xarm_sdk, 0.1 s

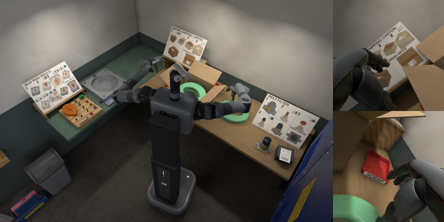R 698 -288 142, 12 10 -99, 75 64 16, 94, tips 16 -8 123, 29 102 125, 6 102 125, -18 102 121. L 608 363 347, 49 -18 -85, -80 29 -52, 96, tips 17 13 122, 29 -106 123, 6 -107 125, -18 -107 121. Base. Camera -936 -394 1694, 60 28 -75, 40 -92 -2
right.set_servo_cartesian([698.0, -288.4, 141.8, 170.8, 0.2, 130.6])
right.set_gripper_position(828)
right.move_thumb(16.5, -8.2, 123.2)
right.move_index(28.6, 101.8, 124.7)
right.move_middle(5.6, 101.9, 125.1)
right.move_ring(-17.5, 101.7, 121.4)
left.set_servo_cartesian([608.1, 362.6, 346.8, -148.5, -0.3, -110.0])
left.set_gripper_position(850)
left.move_thumb(16.9, 12.7, 122.0)
left.move_index(29.1, -106.0, 123.5)
left.move_middle(5.6, -106.9, 124.6)
left.move_ring(-18.0, -107.0, 121.0)
base.move(0.0, 0.0, 0.0)

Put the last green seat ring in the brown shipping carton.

right.set_servo_cartesian([698.2, -288.4, 124.6, 170.8, 0.2, 130.1])
right.move_thumb(16.5, -8.6, 123.6)
right.move_index(28.3, 101.2, 124.8)
right.move_middle(5.6, 101.6, 125.1)
right.move_ring(-17.2, 101.9, 121.3)
left.set_servo_cartesian([608.0, 362.8, 346.8, -148.5, -0.3, -110.0])
left.move_thumb(16.8, 12.6, 122.0)
